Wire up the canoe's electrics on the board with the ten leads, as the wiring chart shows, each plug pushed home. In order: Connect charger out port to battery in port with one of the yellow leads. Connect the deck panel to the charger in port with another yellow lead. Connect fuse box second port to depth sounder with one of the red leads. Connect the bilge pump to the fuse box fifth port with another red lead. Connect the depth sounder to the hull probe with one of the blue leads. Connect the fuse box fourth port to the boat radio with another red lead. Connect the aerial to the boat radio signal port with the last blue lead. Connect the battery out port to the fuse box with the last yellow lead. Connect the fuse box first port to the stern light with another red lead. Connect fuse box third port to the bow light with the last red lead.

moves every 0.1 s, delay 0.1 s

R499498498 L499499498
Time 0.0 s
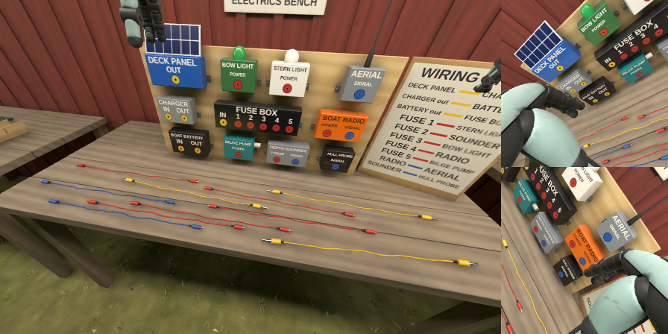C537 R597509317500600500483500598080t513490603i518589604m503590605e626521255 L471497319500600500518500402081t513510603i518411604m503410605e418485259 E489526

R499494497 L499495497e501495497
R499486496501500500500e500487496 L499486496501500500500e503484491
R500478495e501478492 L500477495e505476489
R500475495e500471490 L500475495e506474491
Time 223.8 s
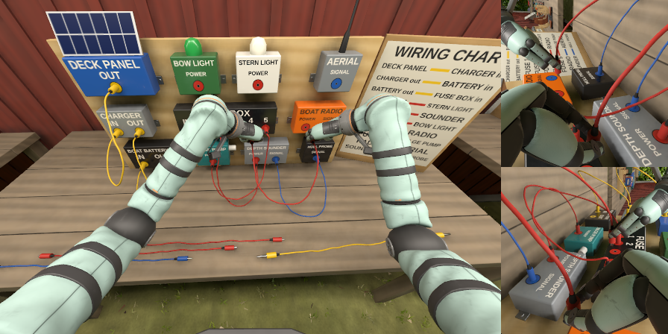C544 R550580372497576565400500496003t513528605i514548606m506538553e585589290 L502580370498575566400500497002t512471604i514450605m506462553e438585299 E500536

hold
hold
hold
hold
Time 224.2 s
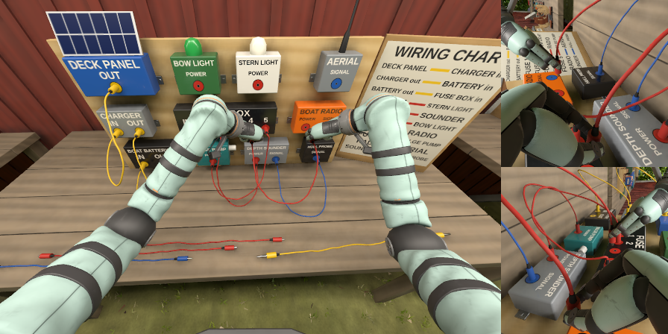C544 R550580372497576566400500496003t513528605i514548606m506538553e584589290 L502580370498575566400500497003t512472604i513450605m506462553e438585299 E500536

R500497498 L500498498
hold
Rt502522492
hold
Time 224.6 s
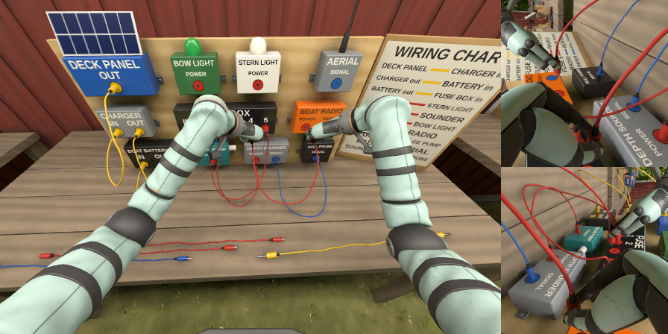C544 R550579372497576566400500496003t513528605i514548606m506538553e585589290 L502579370498575566400500497003t512472604i513450605m506462553e438585299 E500536

hold
R499498503501501500500 L499499503499500500500
R499498508502502500500 L499499508498500500500
R498499513502503500500 L499498513498500500500
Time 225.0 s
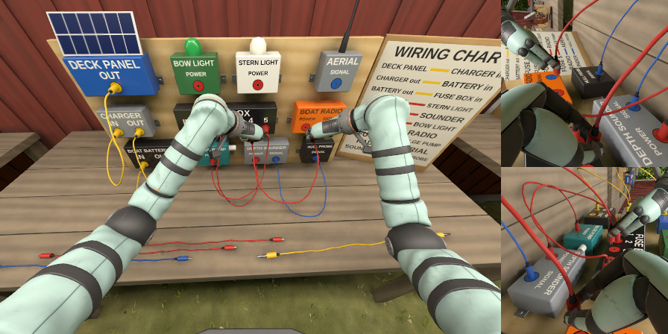C544 R550579373498575566400500497003t512528605i514548606m506538553e584589291 L502580372498576565400500496003t512472604i513450605m506462553e438584300 E500536

R497499517503503500500 L499498516498500500500
R498498516503503500500 L499499515498500500500
R499497512502502500500 L499498512498500499500t502490497i502509497
R499498508 L499497508t501492498i501507498
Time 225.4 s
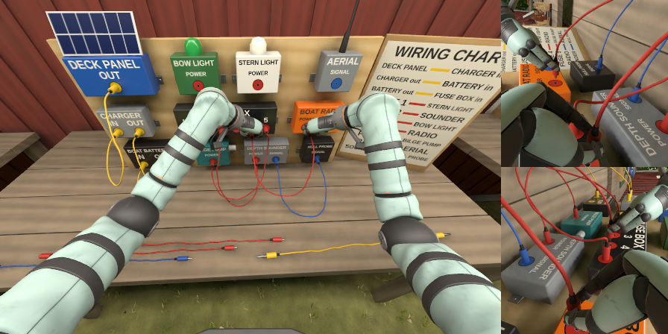C544 R550579380501573569400500501003t512528605i514548606m506538553e581587293 L502580378498578562400500497003t512471604i513450605m506462553e441579302 E500536

R499498506 L498498506
R499498505501501500500 L498498505
R500498504 L498498504
R500499504 L498499504t500491497i501509497
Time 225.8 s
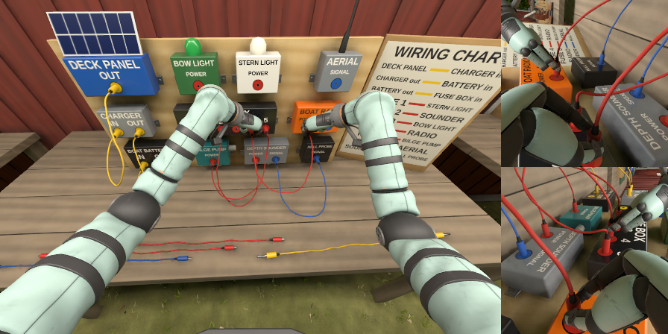C544 R549579384501572569400500502003t512528605i514548606m506538553e580585295 L502579382498579562400500497003t513471604i513449605m506462553e442577304 E500536

R500500505 L498501505t500489496i502511496
Lt500487495i502513495
R500500504 Lt500486495i502514495
Lt500484494i503516494
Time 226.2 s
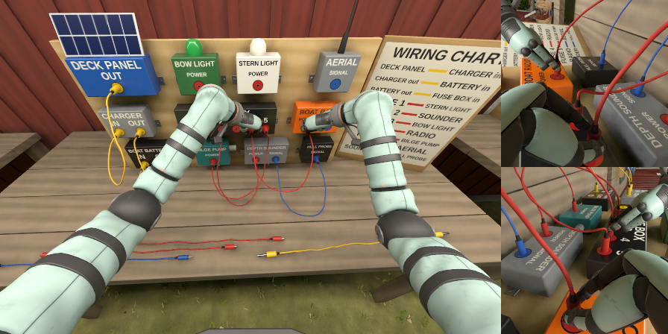C544 R549579385501572569400500502003t513528605i514548606m506538553e579585297 L502579383498579562400500497002t514471604i513450605m506462553e442576305 E500536

Lt500482493i503518493
hold
hold
hold
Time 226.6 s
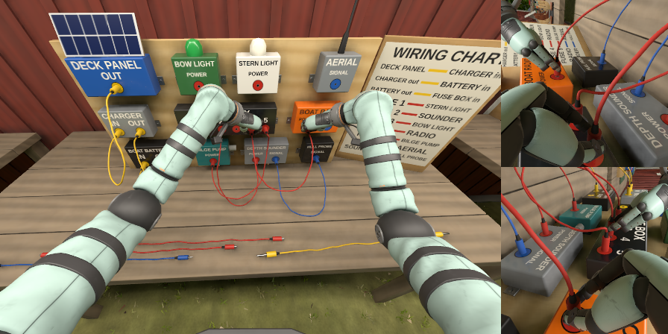C544 R549579385501572569400500502003t513528605i514548606m506538553e579584297 L502579383498579562400500497002t514470604i513450605m506462553e442576305 E500536

hold
Lt500480492i504520491
Lt500478491i504522490
L498501504t500478490i504522489
hold
L498501504
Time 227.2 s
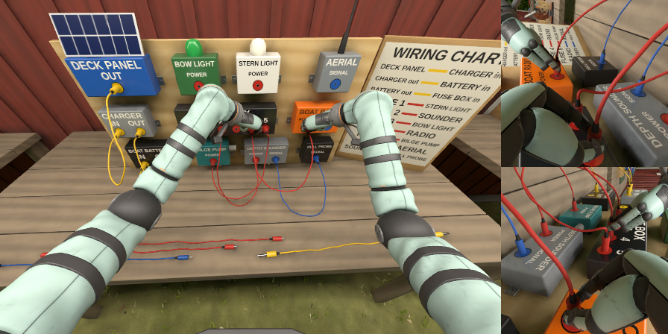C544 R549579385501572569400500502003t513528605i514548606m506538553e579584297 L502579383498579562400500497001t514470604i514450605m506462553e443576305 E500536

L498501505
hold
L498501504
hold
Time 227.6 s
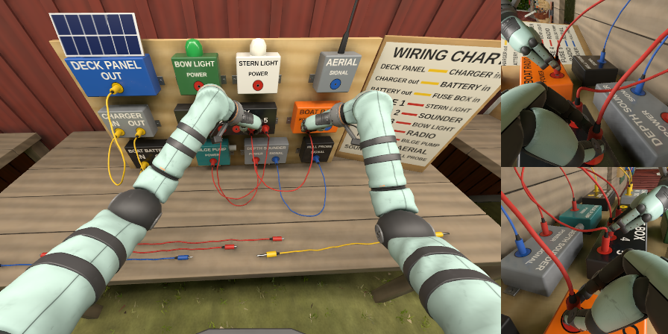C544 R549579385501572569400500502003t513528605i514548606m506538553e579584297 L502580384498579562400500497001t514470604i515450605m506462553e443575305 E500536

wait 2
Rt502529486i505471484 Lt500474488i503525487
Rt503530485i506470483 L498501503500499501500t500474487i503526486
R500500504500500499500t503531485i506470482 L499501503500499502500i504526486
R500500504500500497500 L499500504500500503500t501473487
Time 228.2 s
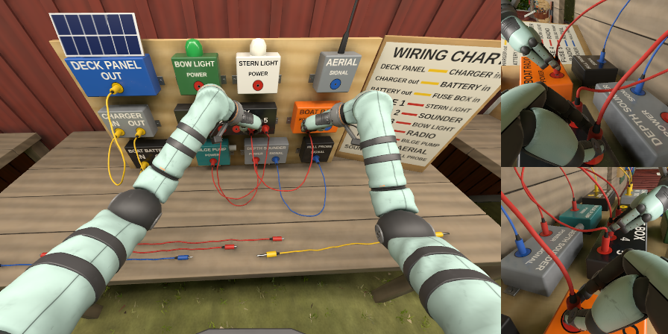C544 R549579385501572569400500502002t512528605i514548606m506538553e579584297 L502580384498579562400500496001t514470604i515450605m506462553e443575305 E500536

R500500505500500492500 L499500505500500508500
R499501506501500488500 L499501506500500511500
R500501507e494495504 L498501507500499508500
L497502507500499502500
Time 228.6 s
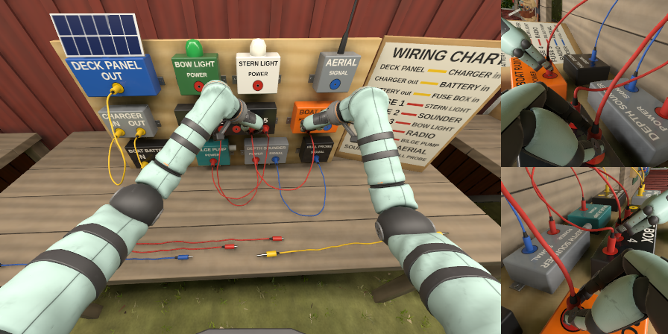C544 R549579386508571570401510502002t512528605i514547606m506538553e579582299 L502579385490578562401490497001t514470604i513450604m506462553e445572307 E500536

R501501507499501506500 L496502507500500493500
R502501508499501513500 L495503507500500487500
R503501507499500516500 L495503507500500484500
R503502507499500516500 L495503508501499484500
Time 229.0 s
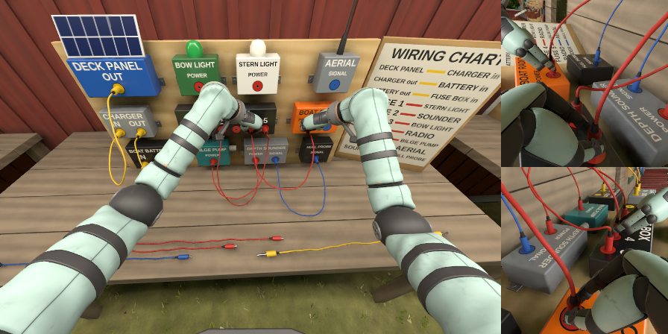C543 R549579387503572569400502502002t513528605i514547606m506538553e578583299 L502580385496578562400498497001t514470604i513450604m506462553e443574307 E500536

R502503507500501514500 L495503507501499487500
R502503507500501510500 L496503507501500490500t502473487
R502502508500500505500
R501502507
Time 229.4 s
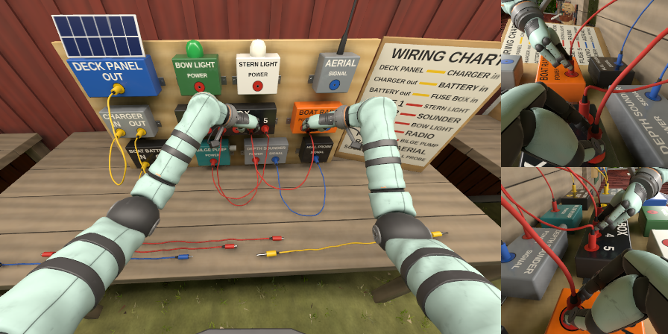C543 R550579387488571569402482502002t513528605i514547606m506538553e578586297 L502580386512577563402518497001t515470604i513450604m506462553e441580304 E500536

hold
L498503506499499500500
hold
hold
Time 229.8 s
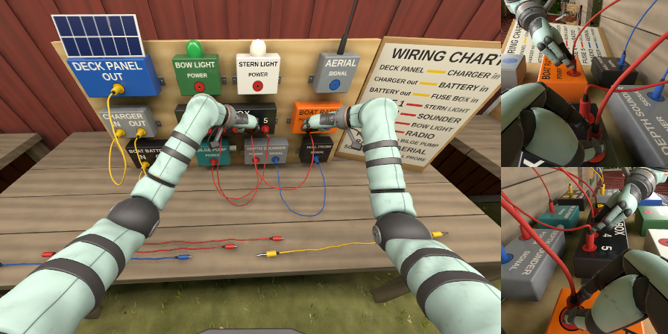C544 R550579387487571569402481502002t513528605i514547606m506538553e578586297 L502580386513577563402519497001t515470604i513450604m506462553e441580304 E500536

hold
R500502507500501496500 L498502505500499503500
R499502507500501492500 L498502506500499508500
R499503507500500488500 L499501506499500512500
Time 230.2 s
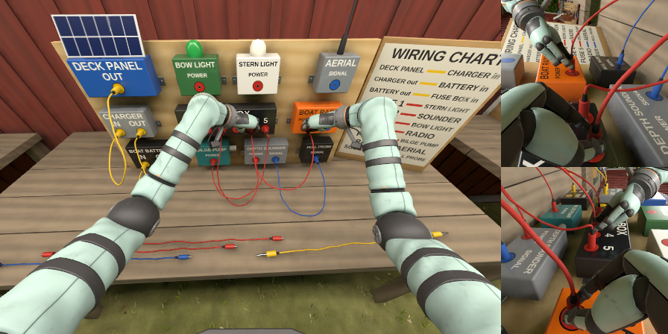C544 R550579387490572569401485502002t513528605i514547606m506538553e578586297 L502580386510577563401516497001t515470604i513450604m506462553e441580304 E500536

R499503507501500485500 L500501506499500515500
R498502506501500483500 L500501506499499517500
R498501504501500484500 L499501505499499517500
R499501505500500490500 L498501505499499511500
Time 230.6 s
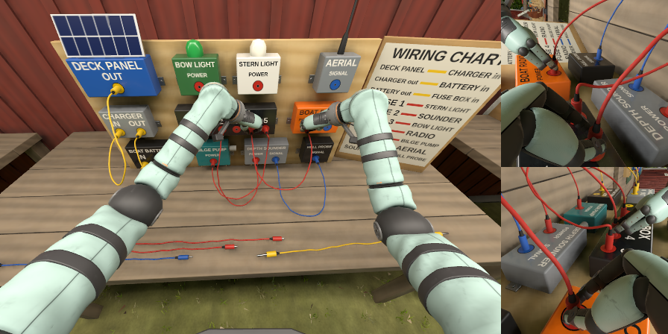C544 R549580388506571570400507502002t513528605i514547605m506538553e578583298 L502580386493578562400493497001t516470604i513451604m506462553e444573307 E500536

R500501505500501497500 L497501505500499503500
R502501505500501506500 L496502505500500494500e499508498
R503501505499500513500 L495502505500500487500
R503501505499500516500 L495502505501499484500
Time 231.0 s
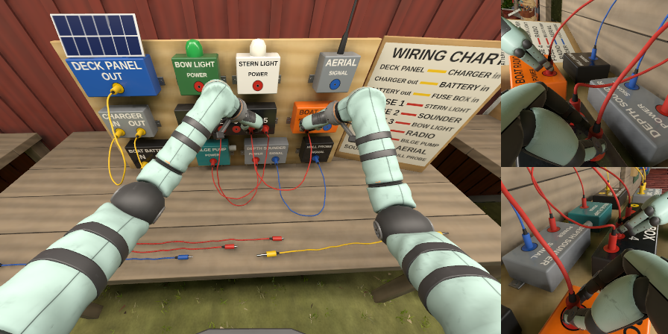C544 R549580388505572570400505502002t513528605i514547606m506538553e578582299 L502579386494578562400494497001t516470604i513451604m506462553e445571307 E500536

R503501505499500516500 L495502506501499484500
R503502505499500513500e496505498 L496502506501499486500
R502502505500501510500 L496502505501499490500
R501502505500501506500 L497502505500500495500
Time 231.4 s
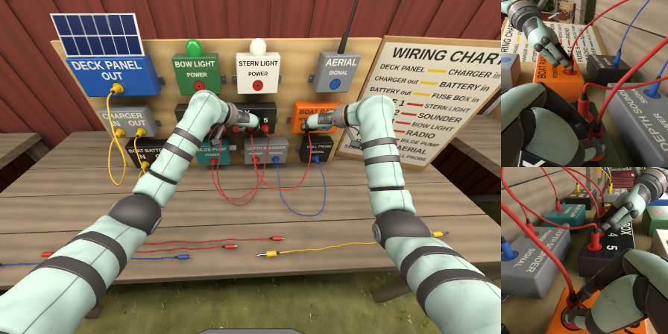C544 R549580388489572569401484502002t513528605i514548606m506538553e578585298 L502579386511577563401516497001t516470604i514451604m506462553e442578305 E500536

L497502506
hold
L497502506500499500500
Lt500472486i505525487
R501501506500500499500
R500501506500500496500
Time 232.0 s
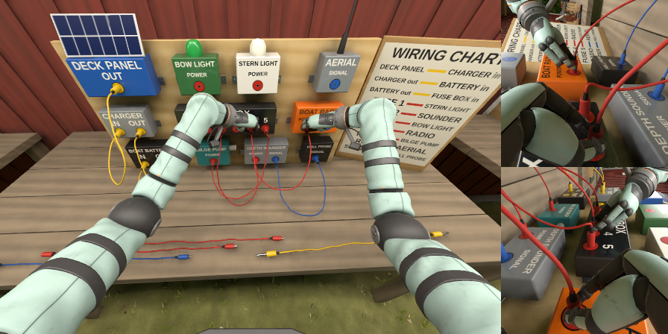C544 R549580388487571569402480502002t513528605i514548606m506538553e577586297 L502580386513577562402519497001t516470604i514451604m506462553e441580304 E500536

R499501506500500492500
R499501506500500488500
R498501507501500485500
R498501507501500486500
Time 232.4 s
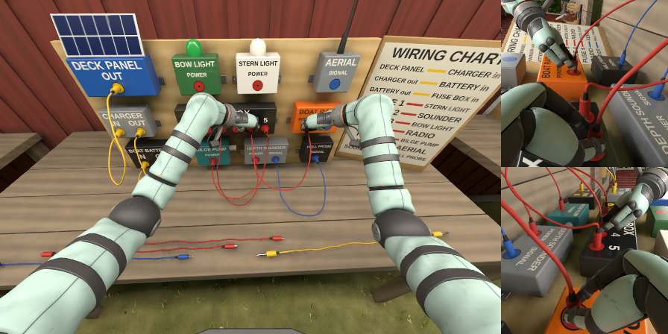C544 R549579388495572569400491502002t514528605i514548606m506538553e577584298 L502580386513577562402519497001t515470604i514451604m506462553e441580304 E500536

R499501506500501490500
R500501506500501494500
hold
hold
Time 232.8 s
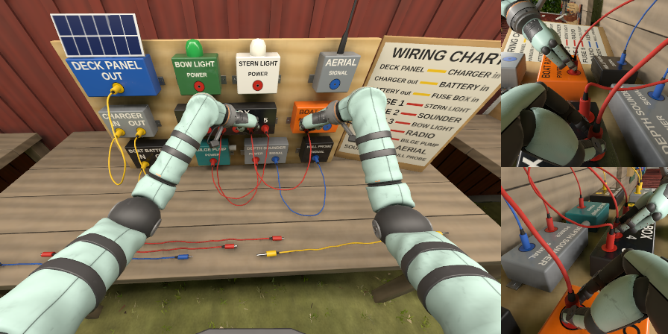C544 R549579388506571570400506502002t516528605i514547605m506538553e577582299 L502580386513577562402519497001t515470604i514450604m506462553e441580304 E500536

R501501506499500504500
R502501506499500508500
R502502506500500511500
R502502507500501514500
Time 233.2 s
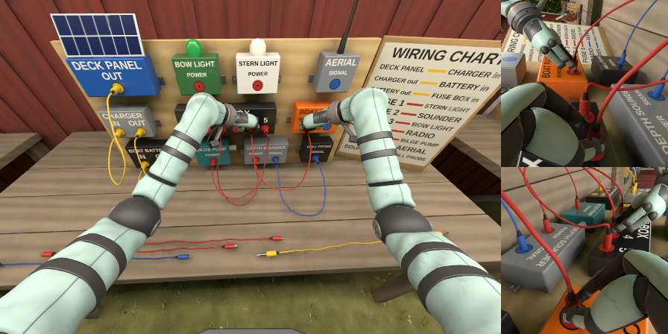C544 R549579388501572569400501501002t515528605i514547605m506538553e577583299 L502580386513577562402519497001t515470604i514450604m506462553e441580304 E500536

R502501507499501510500
L498502506
R499502507500500494500
R499502507501500486500
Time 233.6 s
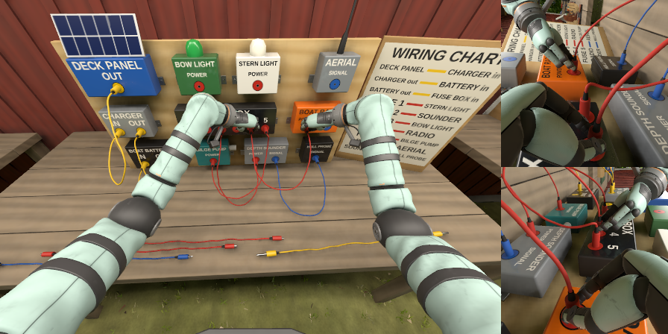C544 R549579388492572569401487502002t515528605i514547605m506538553e578584298 L502580386513577562402519497001t515470604i514451604m506462553e441580304 E500536

R498502507501500483500
R498502507501501483500
R499502507500501486500
R500501506500500490500
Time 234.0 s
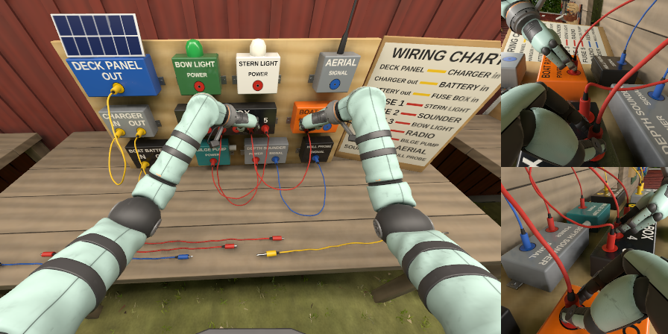C544 R549579388508571570400510502002t516527605i514547605m506538553e578581300 L502580386513577562402519497001t515470604i514451604m506462553e442580304 E500536

Rt500531484
hold
R501502506500501499500
hold
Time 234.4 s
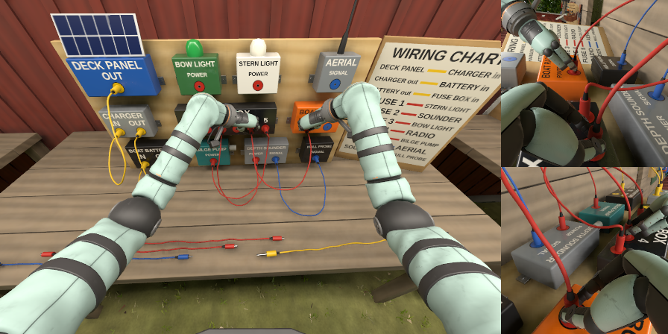C544 R549579388514570570402518501002t517527605i514547605m506538553e578580300 L502580386513577562402519497001t515470604i514451604m506462553e442580304 E500536

hold
R501502505500500502500t500524490i504477489 L498502505500500502500t499479491i503520491
R501501504500500504500t500509497i502492497 L498502504500500504500t499492498i501507498
R501501503499501507500t500499500i500501500e497504498 L499501502499499507500t500501500i499500500
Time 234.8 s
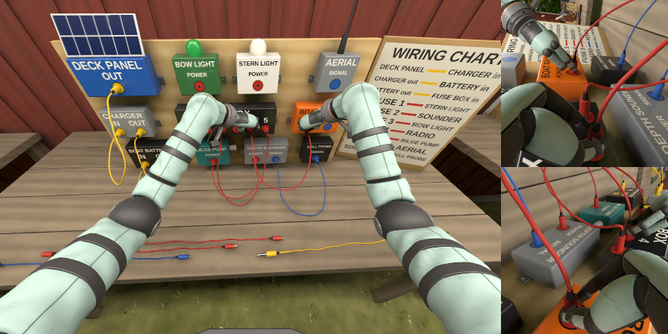C544 R549579388514570570402517502003t516527605i514547605m506538553e578580300 L502580386512577563402518497001t515470604i514450604m506462553e442580304 E500536

R501501501499501509500i499501500 L501501500499499510500i499499500
R501500498500500509500t499499500i499501500 L501501498500500510500t500502500i500499500
R500498494500500508500t500498500i500502500 L501497495500500509500t500502500i500499500
R499494491500500506500t499495500i499506500m500500501 L501493492500500506500t500504500i500497500
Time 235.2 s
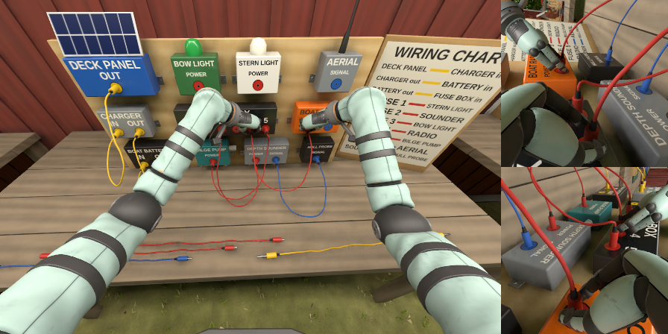C544 R549580387505572569400505502006t517525605i513549606m506538553e577583296 L502581384502579562400506496004t516472604i514448605m506462553e442577303 E500536

R499492489t498495500i499507500m500501503 L500492490t500503500i500498500
R500491487500501501500t497497500m500499504 L499490487500499501500i500500499
R502489483t497500500m500498507 L498488483t499503500i499500500m500501504
R504487475500503500500 L497487474500497500500t498503500i499498500m500500505
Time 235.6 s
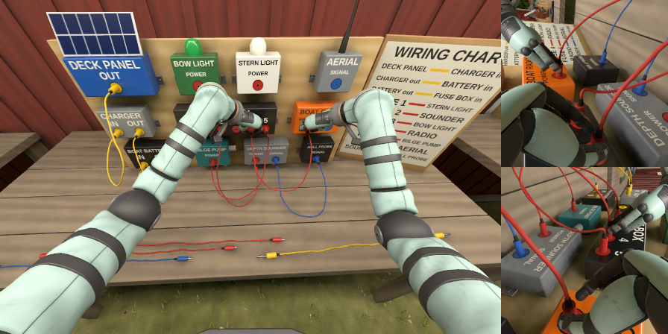C544 R549578383502572569400500503014t515520605i513555606m506538556e579585295 L502578381497578562400500496008t515475604i514446605m506462553e442576304 E500536

R506486466500505500500m500501503 L496486465501495500500m500500506
R507486458500508500500t499501500m500500502e517514484 L493487457501492500500m500502504
R507488452500510500500e518514481 L490489451501490501500m500501503e489517491
R506491450500511500500e520512480 L488491449501490501500i500499501m500500503e490516491
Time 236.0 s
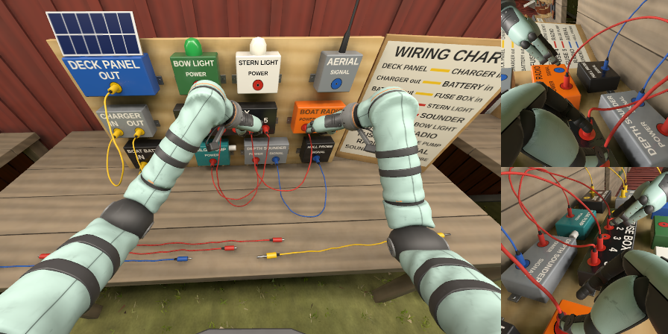C544 R551572369507572569401500511013t513521605i513556606m506537561e586590289 L500573367492577563401500488012t514478604i513444605m506464559e437581301 E500536

R504493450499512500500e520509481 L486492449501489501500e489512492
R502495452499512500500e519505483 L484495451501488501500t499500500e489509493
R501496454499512500500m499500501e519501484 L481497454501488501500e489507494
R500500461500511500500e516501486 L476500461501489501500
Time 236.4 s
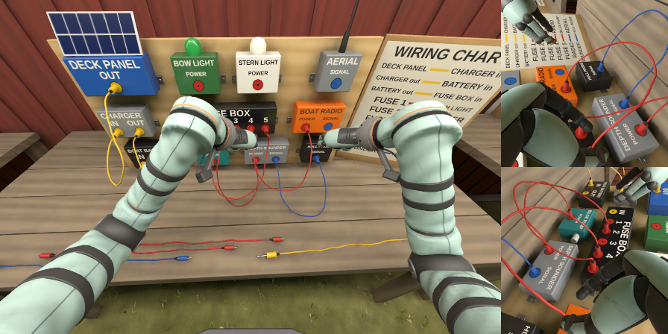C544 R554570348520571567404500528012t512522605i513556606m506536562e595594280 L493570345481575563404499472012t513478604i513443606m506464562e432587297 E500536

R500504471500510500500e511502489 L470504471500490500500
R499509482499509500500e504505491 L462510483500491501500
R499513491499508499500e498509492 L455513493500492501500
R499515496499507499500 L451516498500492501500
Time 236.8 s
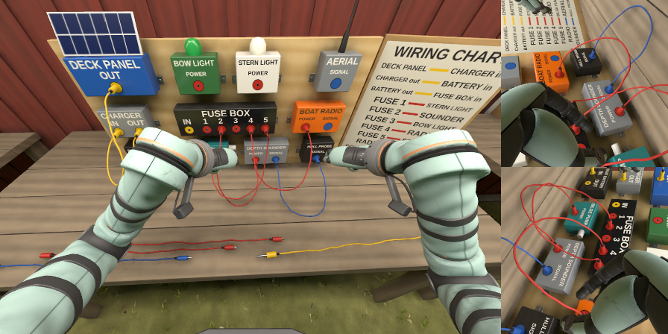C544 R554572335530571564410499543012t512522605i513556606m505536562e600596275 L480572333471574561409499458012t513478604i513443606m506464562e423591293 E500536

R499516498500507500500 L450517500501493501500
R499516499500507500500 L450516501501493501500e469517464
R500516499500507500500 L450516501501493501500e473516462
R500517499500507500500 L451517502501493501500e475514461
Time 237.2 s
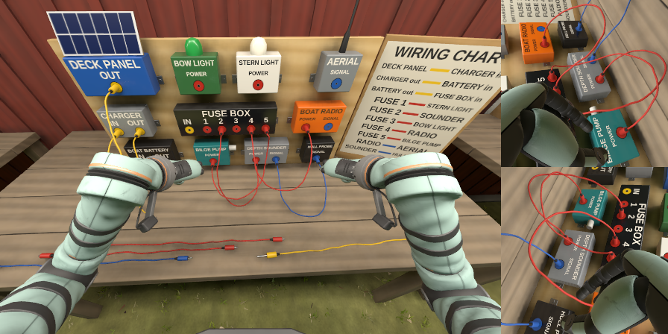C544 R555579334537571560415500553012t512522605i513556606m505536563e598601270 L459580333465573558414499449012t513478604i513443606m506464562e408598279 E500536

R500517499500507500500 L451517502501493501500e478512461
R500516500500507499500 L451516501501493501500e481510461
R499516500500507499500 L451516501501493501500e484508462
R500516499501507500500 L451517502501493501500e488506464
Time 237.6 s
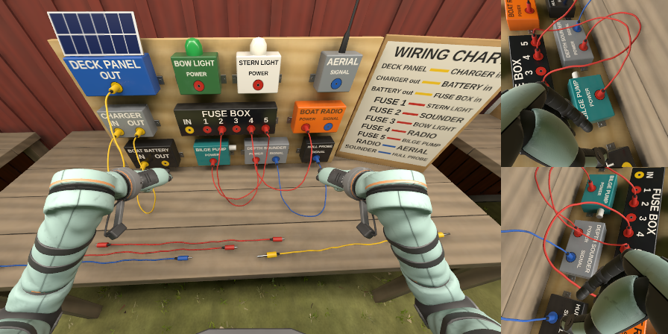C544 R555587334543571555421500561012t512522605i513556606m505536563e594606266 L437587334459572555420500440012t513478604i513443606m506464562e397604262 E500536

R500516499501506500500 L452517501501493501500e491505467
R500515499500506500500 L457514501501494501500e494504473
R501512499500505500500 L464512501501495500500
R501508499500503500500 L474508500501496500500
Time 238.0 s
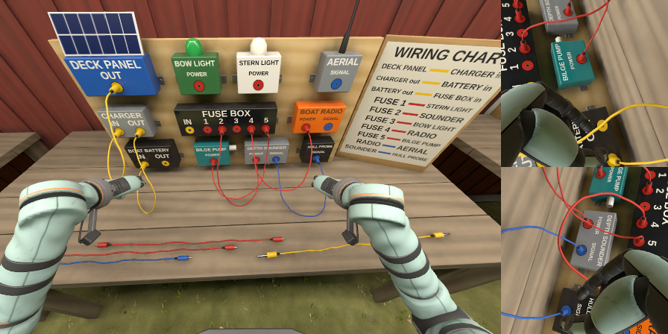C544 R555595334549571551428500569012t512522605i513556606m505536563e592610261 L416595336453571552426500433012t513478604i513443606m506464562e393606247 E500536

R500505499500502500500 L484504500
L493501500500499501500
R501500500500501500500 L499500499
R501499500
